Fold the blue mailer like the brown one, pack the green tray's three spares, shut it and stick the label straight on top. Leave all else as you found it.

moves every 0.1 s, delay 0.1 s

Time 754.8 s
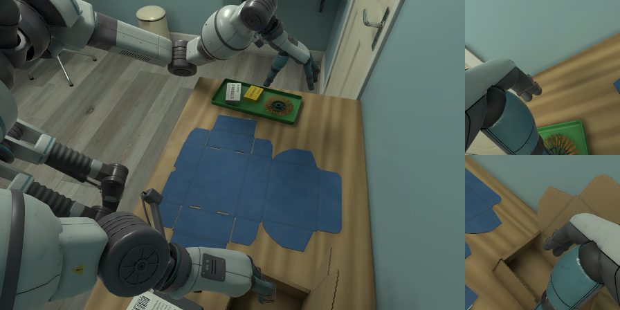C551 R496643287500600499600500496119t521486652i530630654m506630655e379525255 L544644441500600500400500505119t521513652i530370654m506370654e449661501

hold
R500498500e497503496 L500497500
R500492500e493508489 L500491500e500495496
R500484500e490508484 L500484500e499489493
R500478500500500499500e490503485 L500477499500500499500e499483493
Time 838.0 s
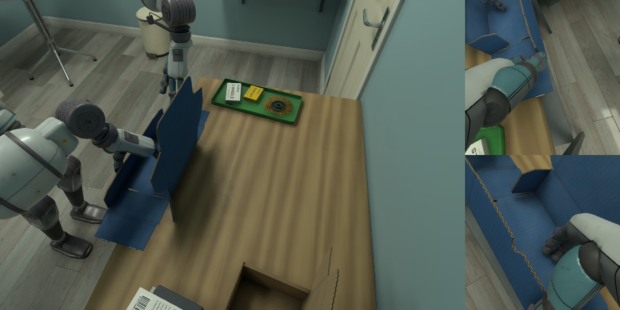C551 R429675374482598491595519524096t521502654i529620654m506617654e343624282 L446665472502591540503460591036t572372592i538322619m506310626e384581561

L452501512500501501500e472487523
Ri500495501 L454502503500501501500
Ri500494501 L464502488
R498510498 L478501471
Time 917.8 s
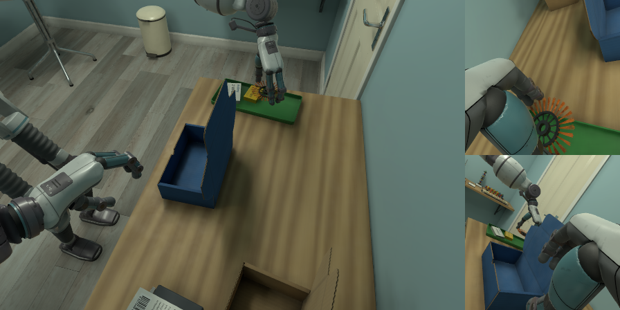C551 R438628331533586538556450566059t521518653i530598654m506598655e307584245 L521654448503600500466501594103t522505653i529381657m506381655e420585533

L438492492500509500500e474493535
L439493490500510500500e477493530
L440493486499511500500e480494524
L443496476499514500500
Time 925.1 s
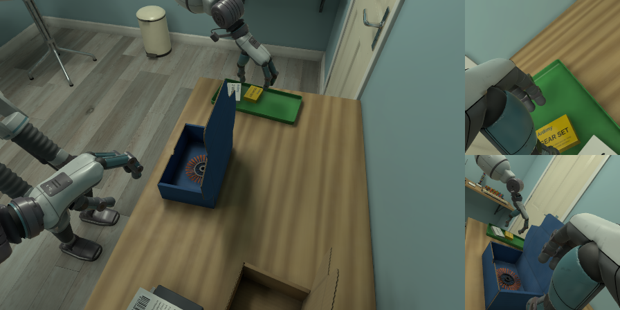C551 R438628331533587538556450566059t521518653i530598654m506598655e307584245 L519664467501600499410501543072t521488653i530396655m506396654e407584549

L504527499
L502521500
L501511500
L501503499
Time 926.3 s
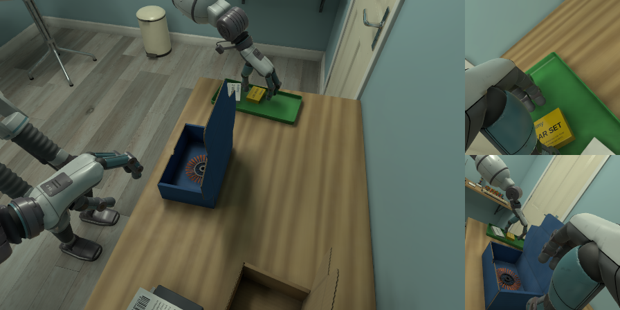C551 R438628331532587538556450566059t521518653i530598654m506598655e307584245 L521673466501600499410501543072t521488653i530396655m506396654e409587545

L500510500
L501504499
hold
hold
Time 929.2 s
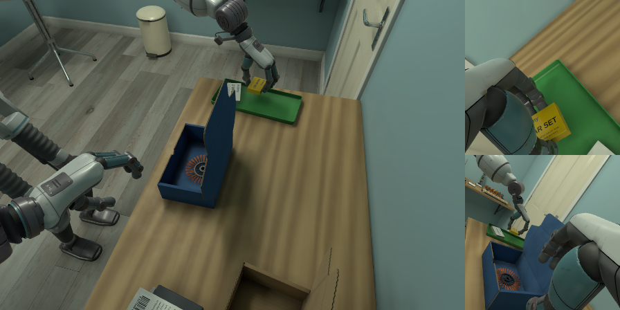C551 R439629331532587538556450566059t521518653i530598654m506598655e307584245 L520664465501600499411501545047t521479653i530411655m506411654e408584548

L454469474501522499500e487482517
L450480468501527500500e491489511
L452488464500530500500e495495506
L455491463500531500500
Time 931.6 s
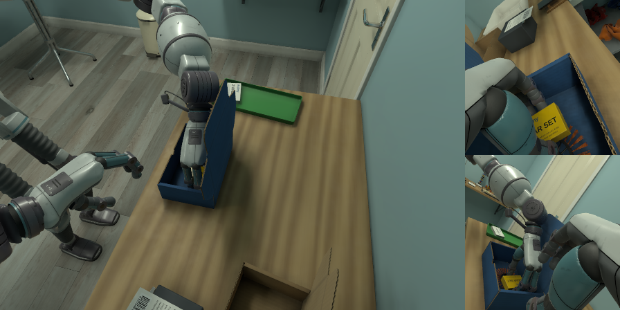C551 R439628331532587538556450566059t521518653i530598654m506598655e307584245 L473672370505600499505501600047t521479653i530411655m506411654e432599499

hold
hold
L500501501
hold
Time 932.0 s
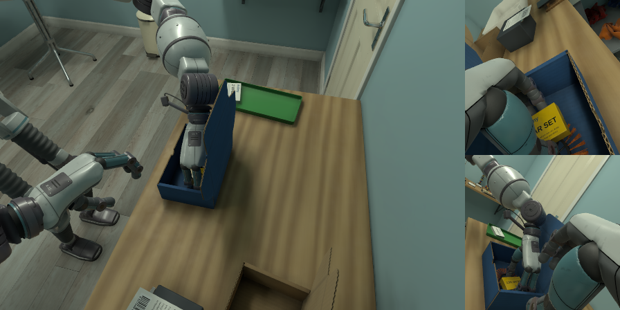C551 R438629331532587538556450566059t521518653i530598654m506598655e307584245 L473673370505600499505501600047t521479653i530411655m506411654e432599499

hold
L500500501
hold
hold
hold
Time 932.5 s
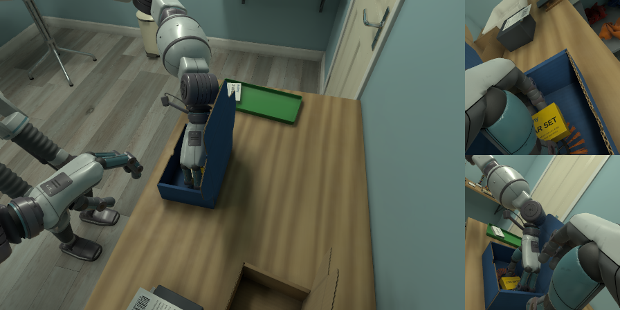C551 R438629331532587538556450566059t521518653i530598654m506598655e307584245 L473673370505600499504501600048t521479653i530411655m506411654e432599500

hold
Lt500494499i500504499m500502499
Lt500499500i500501500m500501500
Lt500501500i500499500m500499500
hold
Li500499500m500499500
Lt500501500i500499500m500499500
Lt500504500i500496500m500496500
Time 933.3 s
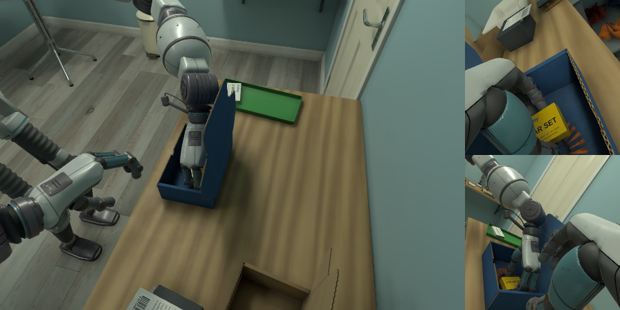C551 R438629331532587538556450566059t521518653i530598654m506598655e307584245 L473673370505600499504501600051t521481653i530409655m506410654e432599500

Lt500508500i500490500m500491500
Lt500509500i500488500m500488500
Li500490500m500487500
Lt500503500m500490500
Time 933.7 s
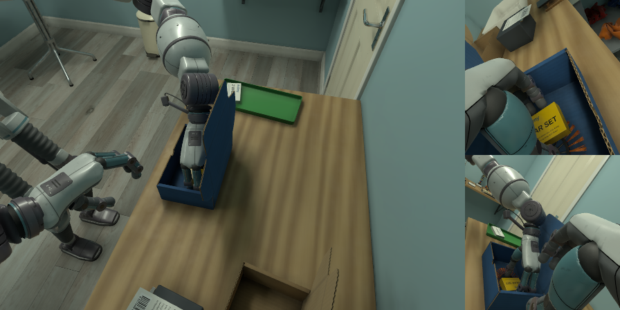C551 R438629331532587538556450566059t521518653i530598654m506598655e307584245 L473673370505600498504501600070t521489653i530398655m506399654e432599500

Lt501500500m500493500
L499493500t500499500
L499476500t500499500
L498460505m500502500
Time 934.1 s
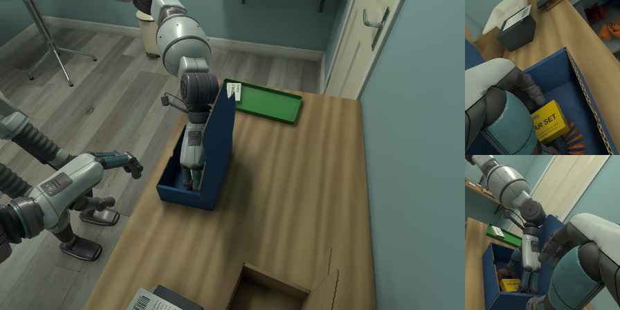C551 R439629331532587538556450566059t521518653i530598654m506598655e307584245 L472671370505600499505501600076t521490653i530395655m506391654e433597501

L495453517m500503500e501474522
L494460532m500504500
L500474547m500502500
L505489558
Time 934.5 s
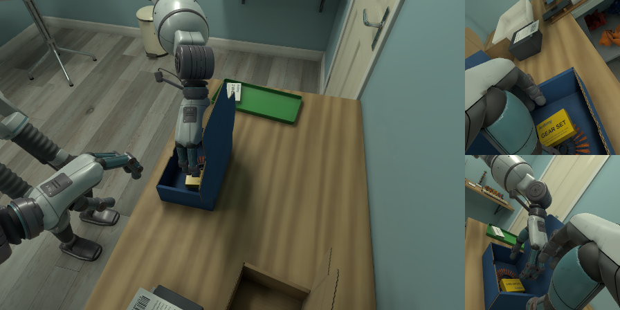C551 R438628330533586538556450566059t521518653i530598654m506598655e307584245 L471653379506600498504501600075t521490653i530395655m506394654e430589513

L508496562e479491546
L508498562e478490544
L508499561e476491541
L509498560501497500500e474492539
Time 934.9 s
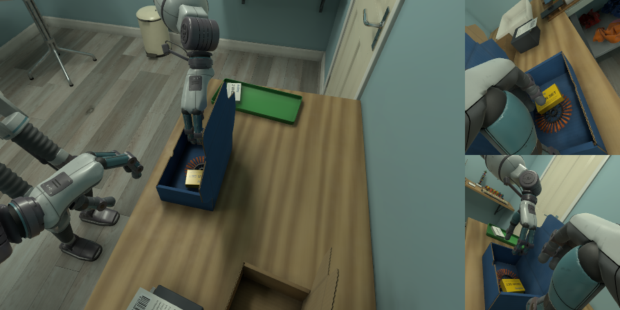C551 R439629331532587538556450566059t521518653i530598654m506598655e307584245 L474651405506600498504502600074t521490653i530395655m506394654e421585533

L511498560501491501500e473490538
L513499555500484501500e473489535
L516498544500477501500
L517498534500473501500
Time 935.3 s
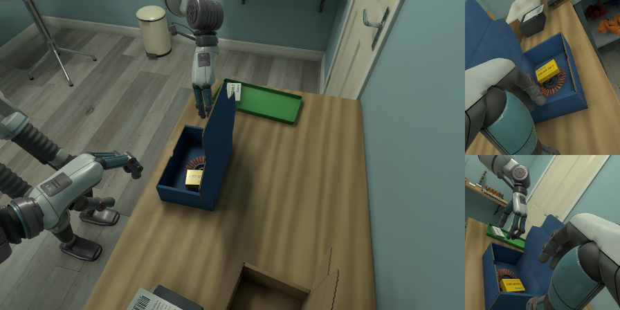C551 R438628331533586538556450566059t521518653i530598654m506598655e307584245 L479650429505600499487502599074t521490653i530395655m506394654e409581547

L515500527500472501500
L515501525500471500500
L514502524499471500500
L514503525499472500500
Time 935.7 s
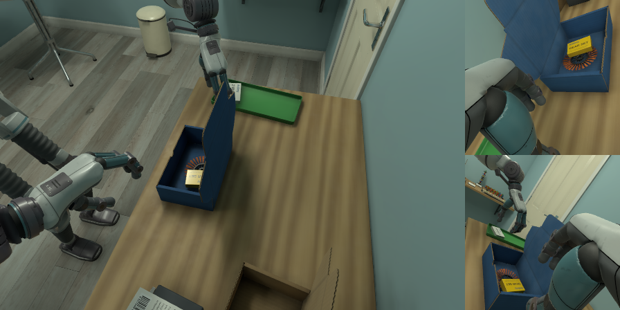C551 R438629330532586538556450566059t521518653i530598654m506598655e307584245 L485650441503600500448502585074t521490653i530395655m506394654e403579554

L513504526500472500500
L514505526500471500500e492499507
L513507527500471500500
L513508527500471500500
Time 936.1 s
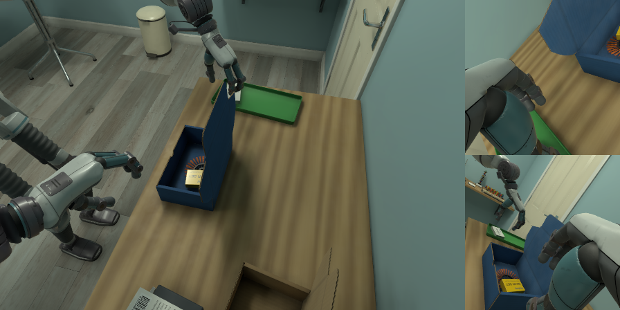C551 R438629331532587538556450566059t521518653i530598654m506598655e307584245 L491652452502600500418502557074t521490653i530395655m506394654e399578557

L513509527500472500500
L514513529500472500500
L514522531500473500500
L513524526500478500500
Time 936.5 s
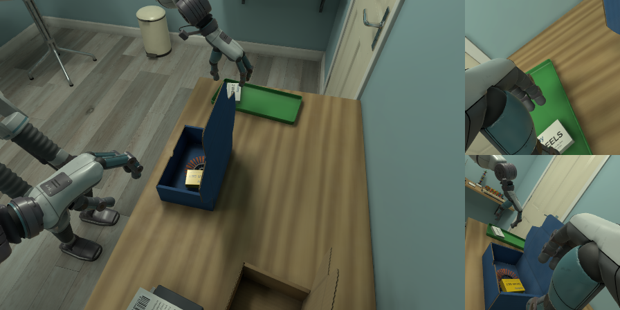C551 R438629331532587538556450566059t521518653i530598654m506598655e307584245 L497657464501600499402501518074t521490653i530395655m506394654e397582558

L508515514501488500500
hold
hold
hold
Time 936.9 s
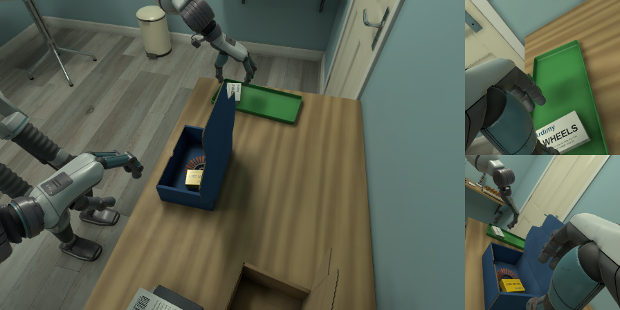C551 R439629331532587538556450566059t521518653i530598654m506598655e307584245 L499662470501600500400501503074t521490653i530395655m506394654e397584557

hold
L500501501
L500501500
L500500499e502497499
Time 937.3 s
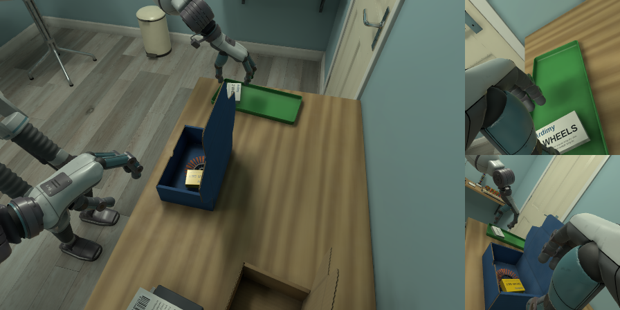C551 R438629331532587538556450566059t521518653i530598654m506598655e307584245 L499662470501600500400501503074t521490653i530395655m506394654e397584557

hold
hold
hold
L501512500500502500500
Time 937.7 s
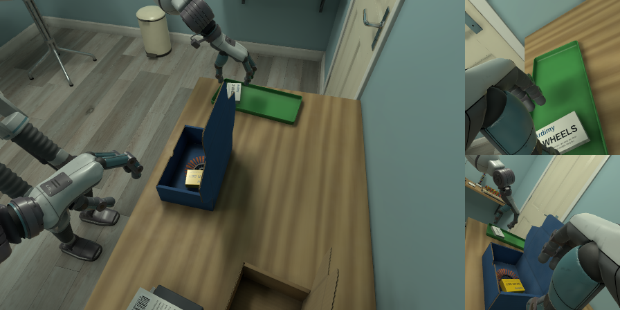C551 R438629331532587538556450566059t521518653i530598654m506598655e307584245 L499662469501600500400501503074t521490653i530395655m506394654e398583557

L502524500500504500500
L501529500
L501523500
L500517500
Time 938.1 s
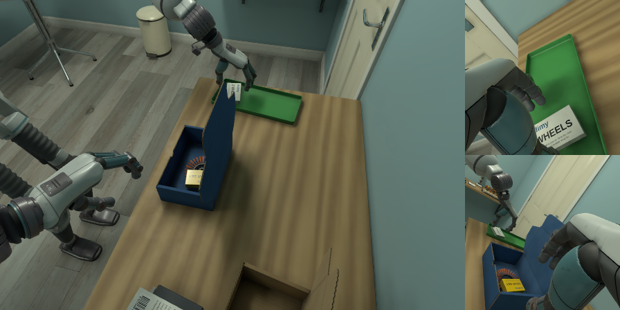C551 R439629331532587538556450566059t521518653i530598654m506598655e307584245 L500671470501600500400501507074t521490653i530395655m506394654e398587555

L500511499
L500506500
hold
hold
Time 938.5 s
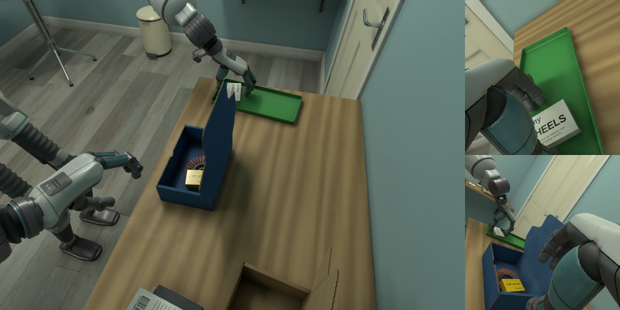C551 R438629331532587538556450566059t521518653i530598654m506598655e307584245 L500675469501600500400501507074t521490653i530395655m506394654e398588555

hold
L500501500t500496500i500503500m500503500
Lt500495500i500504500m500505500
L500501500t500495500i500504500m500505500
Lt500496500i500505500m500505500
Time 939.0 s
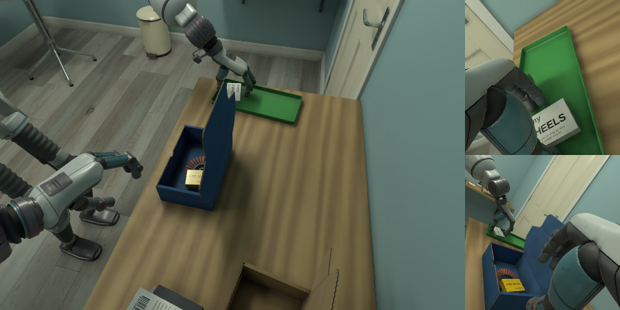C551 R438629331532587538556450566059t521518653i530598654m506598655e307584245 L500676469501600500400501507067t521486653i530398655m506398654e398589555

Lt500496500i500505500m500505500
Lt500496500i500505500m500505500
Lt500496500i500505500m500505500
Lt500496500i500506500m500505500
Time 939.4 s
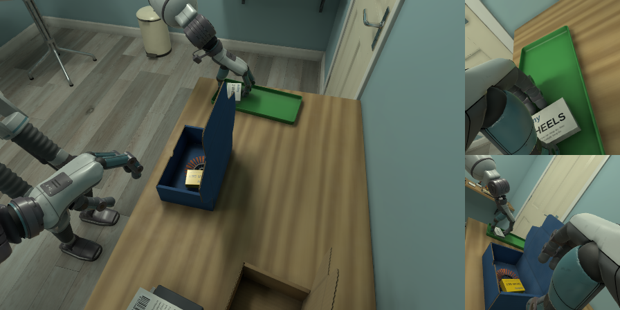C551 R438629331532587538556450566059t521518653i530598654m506598655e307584245 L500676469501600500400501507057t522481653i530404655m506404654e398589555

Lt500496500i500506500m500505500
Lt500501500i500501500m500505500
Lt500498500i500502500m500500499
L500499500t500493499i500504499m500500499
